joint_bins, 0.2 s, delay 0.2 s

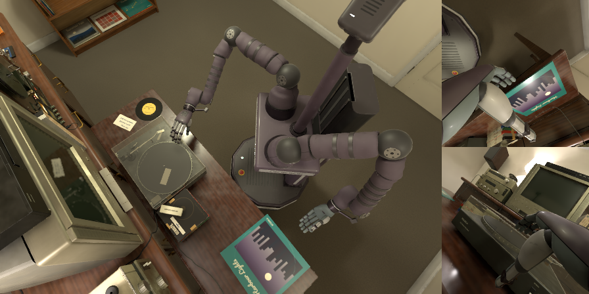R joints 39 70 37 111 -109 -30 9, 582 50 99, 18 68 -71, 18 68 71, 114, tips 15 -24 137, 21 110 140, 4 110 140, -13 110 136, -28 111 118. L joints 14 -47 -123 128 43 36 30, -82 485 116, 75 66 -10, 8 7 99, 114, tips 15 25 137, 21 -110 140, 4 -109 140, -12 -110 136, -28 -109 119. Torso joints 503. Camera 303 590 1297, 5 -38 -92, -100 -9 -1

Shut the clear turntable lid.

138 107 134 147 131 126 132 255 128 128 128 128 128 128 128 128 128 128 128 128 128 128 128 128 128 128 128 128 128 128 255 128 128 128 128 128 128 128 128 128 128 128 128 128 128 128 128
